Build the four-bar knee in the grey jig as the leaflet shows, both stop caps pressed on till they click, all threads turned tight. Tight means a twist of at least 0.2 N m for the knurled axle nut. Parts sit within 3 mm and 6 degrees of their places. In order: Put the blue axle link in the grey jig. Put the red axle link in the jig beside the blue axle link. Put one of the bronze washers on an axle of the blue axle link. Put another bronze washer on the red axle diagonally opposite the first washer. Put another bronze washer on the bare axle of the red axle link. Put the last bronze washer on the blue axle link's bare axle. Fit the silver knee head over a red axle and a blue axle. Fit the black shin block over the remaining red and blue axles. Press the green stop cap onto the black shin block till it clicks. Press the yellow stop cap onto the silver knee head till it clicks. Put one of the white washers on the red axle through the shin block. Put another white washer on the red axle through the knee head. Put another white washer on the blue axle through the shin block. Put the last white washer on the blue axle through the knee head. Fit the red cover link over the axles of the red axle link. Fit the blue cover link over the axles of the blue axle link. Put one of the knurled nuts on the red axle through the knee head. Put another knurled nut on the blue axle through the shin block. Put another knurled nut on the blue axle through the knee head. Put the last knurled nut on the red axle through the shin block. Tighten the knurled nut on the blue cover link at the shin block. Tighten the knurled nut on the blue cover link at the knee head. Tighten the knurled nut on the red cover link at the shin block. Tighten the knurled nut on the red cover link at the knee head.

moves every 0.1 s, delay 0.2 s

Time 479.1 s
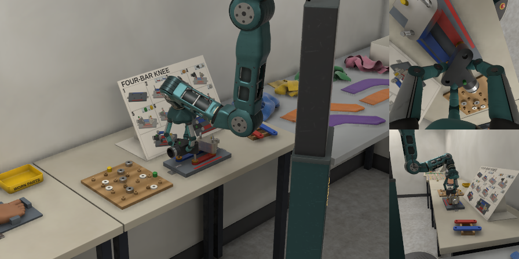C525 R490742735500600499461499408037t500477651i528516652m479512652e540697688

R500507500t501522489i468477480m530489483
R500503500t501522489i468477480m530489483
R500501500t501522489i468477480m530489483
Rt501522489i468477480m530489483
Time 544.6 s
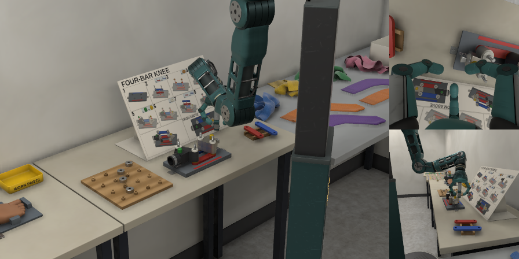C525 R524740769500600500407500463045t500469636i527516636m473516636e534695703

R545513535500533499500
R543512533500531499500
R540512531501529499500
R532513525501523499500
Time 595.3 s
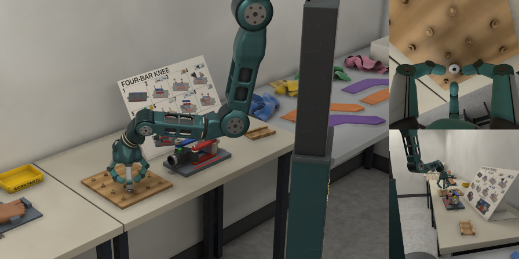C525 R448752687500600500592500462036t500474637i523513636m477513637e530696686

hold
R500504500
R500508500
R501512500
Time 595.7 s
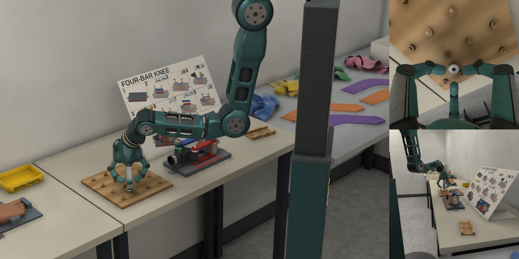C525 R448752687500600500592500462036t500474637i523513636m477513637e531696686

R500513500
R500513500
R500510500
R500506500
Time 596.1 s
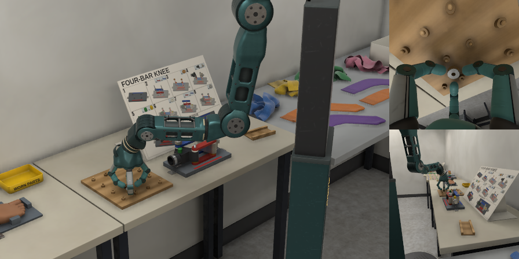C525 R448757687500600500592500462036t500474637i523513636m477513637e531696686

R500504500
hold
hold
Rt500503500i498499500m502499500
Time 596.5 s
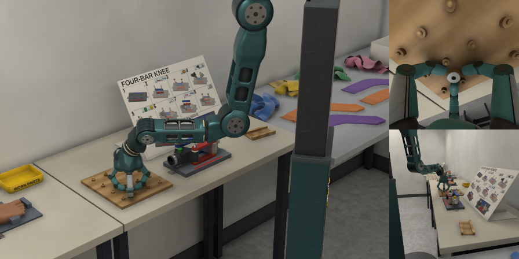C525 R448760687500600500592501462035t500474636i523513636m477513636e530696686

Rt500505500i496498500m504498500
hold
Rt500504500i496498500m504498500
Rt500503500i496498500m504498500
Rt500503500i496498500m504498500
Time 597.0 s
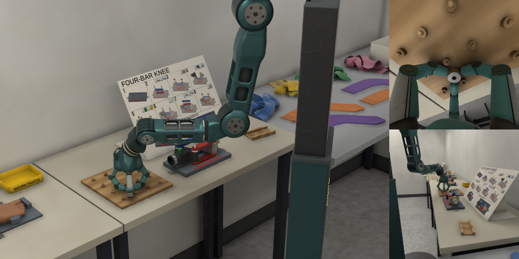C525 R448760687499600500592501462029t500478636i520511636m480512636e530696686

Rt500503500i496498500m504498500
Rt500499500i499500500m501500500
Rt500501498i497498498m503498498
Rt500503497i495497496m505497496
Rt500504497i494496496m506496496
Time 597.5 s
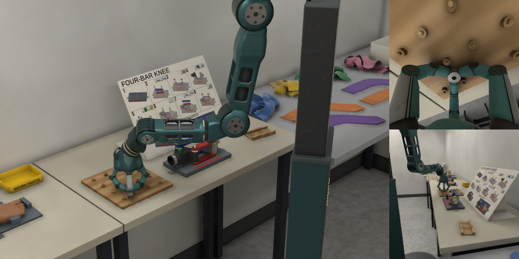C525 R448760687499600500592501462023t500480636i517510636m483510636e530696686

hold
hold
R500497500
R500493500t500503499
R500488500
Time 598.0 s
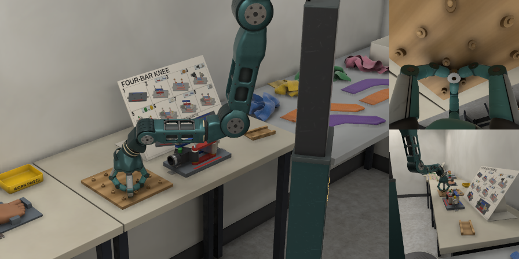C525 R448760687500600500592500462021t500481635i516509635m484509635e530696686

R501486501
R506483507500503499500
R513482515500506499500
R521482526500510500500
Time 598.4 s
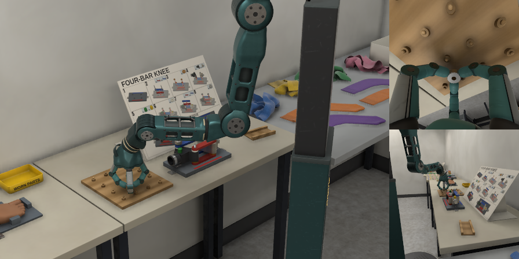C525 R449756687500600500592500462021t500481635i516509635m484509635e531696686

R529483535500513500500
R534483541500516500500
R535483542501517500500
R535484542501516499500
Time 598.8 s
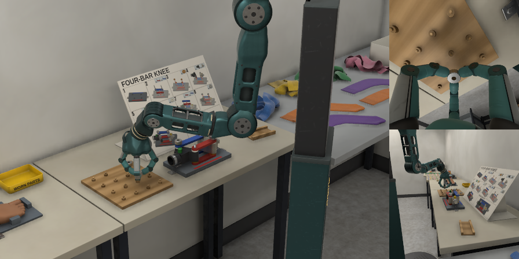C525 R457748697500600500586500449021t500481636i516509635m484509635e538697687

R535484543501516499500
R535484543501517499500
R536484543501517499500
R536483544501517500500
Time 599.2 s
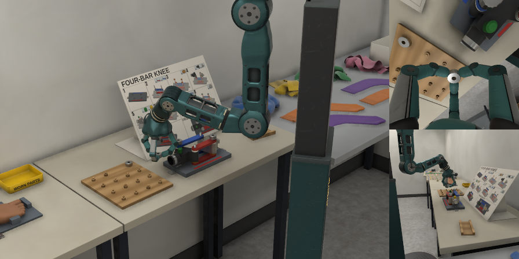C525 R470742713500600500574500432021t500481636i516509635m484509635e547696686

R536484543501517500500
R536484543501517499500
R534484543502516499500
R533486542502516499500
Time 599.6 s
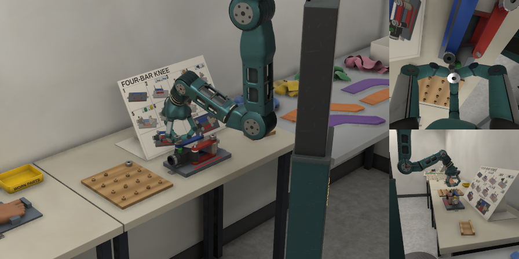C525 R488734733500600500552500415021t500481636i516509635m484509635e549696682

R530491539501514499500
R523503530501510499500
R515513519501505499500
R507511509501502500500
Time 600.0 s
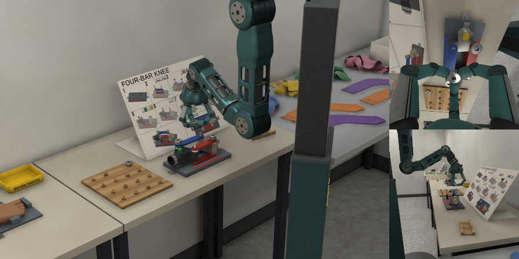C525 R502729750500600501531501405021t500481636i516509635m484509635e544697684

Ri495496497m504496497
R500500500i495496497m504496497
Ri495496497m504496497
R500501500i495496497m504496497
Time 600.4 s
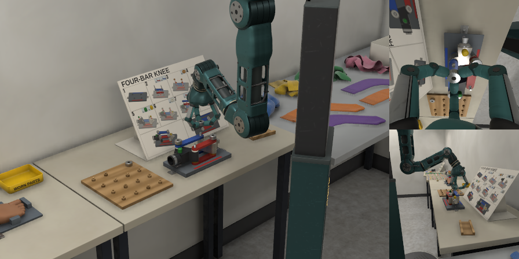C525 R506732755500600502526501404021t500481636i516509635m484509635e544697684

R500506501i495496497m504496497
R500512501i495495497m504496497
R500514500i495495497m504496498
R500513499i495495497m504496498
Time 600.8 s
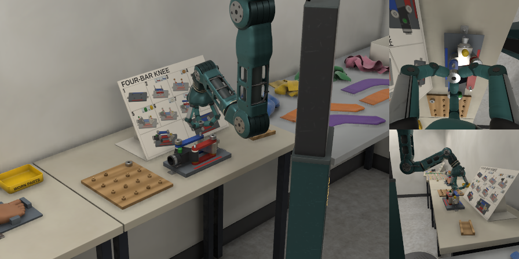C525 R506733755501600502527502404021t500481636i516509635m484509635e544697684

R500510499i495495497m504496497
R500508500i496495497m505496497
R500506500i496495497m505496497
R500506500i496495496m504496497
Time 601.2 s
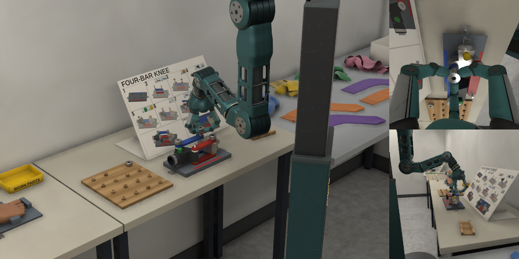C525 R506739755501600502527502404021t500481636i516509636m484509636e545696683

R500505500i496495496m504496497
R500505500i496495497m504496497
Ri496495497m504496497
Ri496495497m504496497
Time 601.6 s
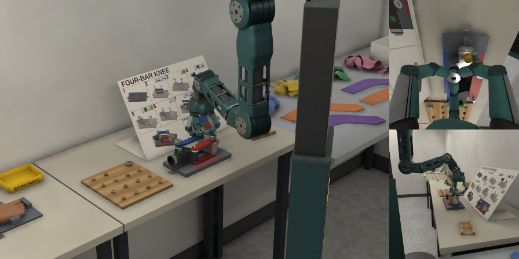C525 R506741755501600502527502404021t500481636i516509635m484509635e545696682

Ri496495497m504496497
Ri496495497m504496497
Ri497496498m503497498
R500500500500500500500t500501499i499499499m501499499
Rt500499500i501500500m499500500
R500500500500499500500t500498500i501501500
Rt500498500i502501500m498501500
Rt500497500i502501500m498501500
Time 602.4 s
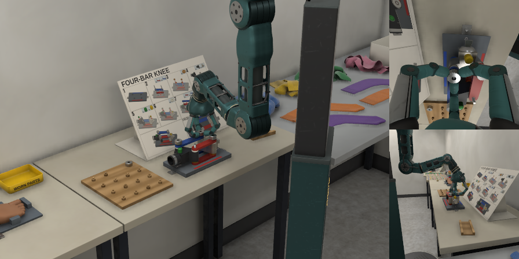C525 R506742756501600502527501404022t500480636i516509636m483510636e545696683

R500498500500501500500t500495500i505503500m495503500
R500494499500502500500i506503500
R499488499i506503501m497502501
R496482498500500500500t500499501i503502501
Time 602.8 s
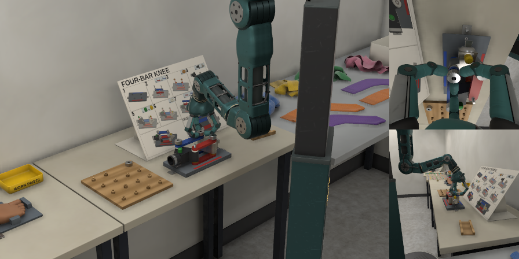C525 R506742756501600502527501404029t500476636i519511636m480511636e545696683

R489478496500499500500i500500501
R474482490500497500500
R460489485499495500500
R451497481499493500500
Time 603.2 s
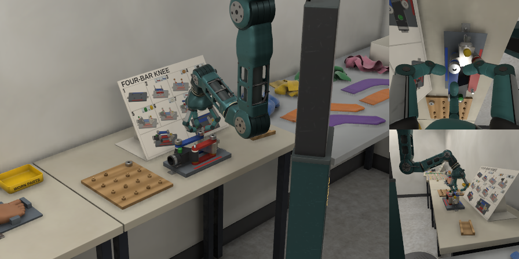C525 R504735754501600502527502404037t500474637i524514636m477513636e544697684

R447502480499493500500
R446504479499493500500
R447504479499493501500
R448503480499493501500
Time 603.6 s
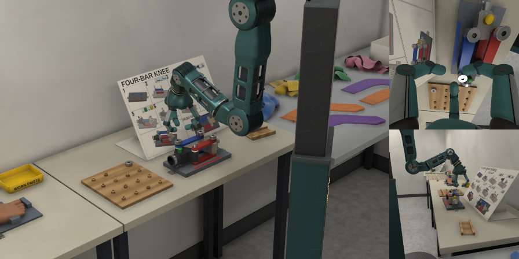C525 R485733747501600501535501406036t500474637i523513637m477513637e538696690

R447504480499493501500
R447507480500493501500
R450513480500493501500
R461524485499495501500
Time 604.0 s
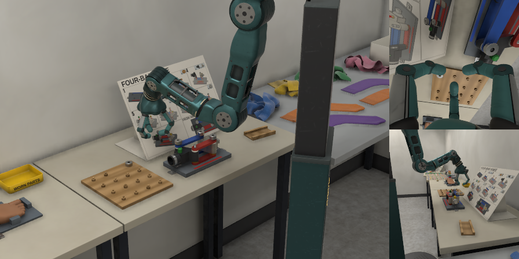C525 R462734739501600501545500411036t500474637i523513637m477513637e526695695

R473534489499497501500
R487535495
R496531498500499501500
R500518500
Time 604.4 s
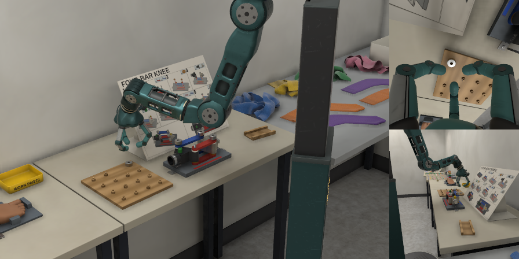C525 R445744732501600500551500414036t500474637i523513637m477513637e516692696

hold
hold
hold
R500504501
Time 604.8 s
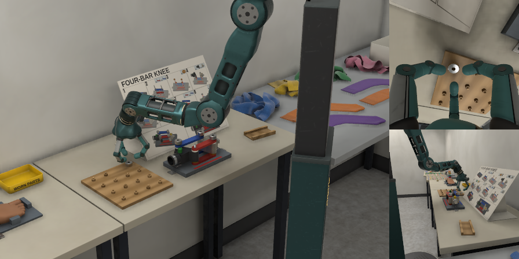C525 R443752731500600500552500415036t500474637i523513637m477513637e515692696

R500509501
R500512501
R500513500
R500512500
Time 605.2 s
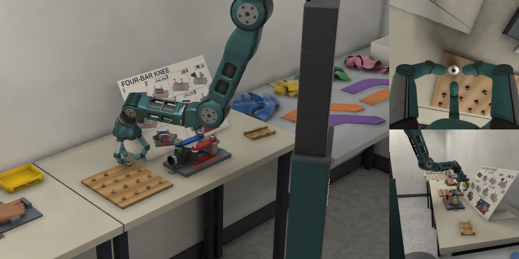C525 R443754732500600500552500415036t500474637i523513637m477513637e515692696

R500510500
R500506500
R500503500
R500502500
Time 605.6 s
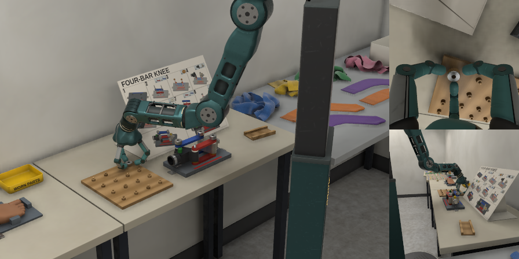C525 R444759732500600500552500415036t500474637i523513637m477513637e515692696

hold
hold
Rt500505500i496497500m504498500
hold
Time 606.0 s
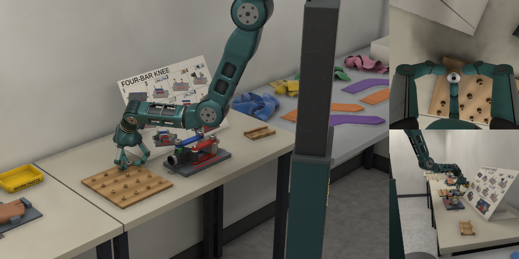C525 R443760732500600500552500415036t500474637i523513636m477513636e515692696

Rt500505500m504498500
Rt500503500i496497500m504498500
Rt500503500i496498500m504498500
Rt500503500i496498500m504498500
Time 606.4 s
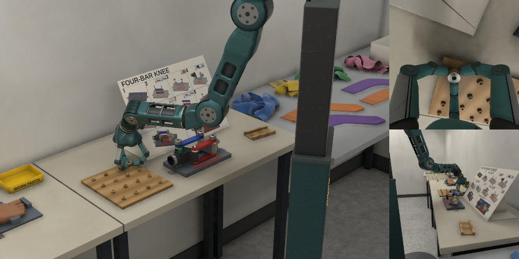C525 R443760732500600500552500415027t500479636i519511636m481511636e515692696

Rt500499500i499500500m501500500
Rt500500499i497498498m503498498
Rt500503497i494497496m505497496
Rt500505497i493496496m507496496
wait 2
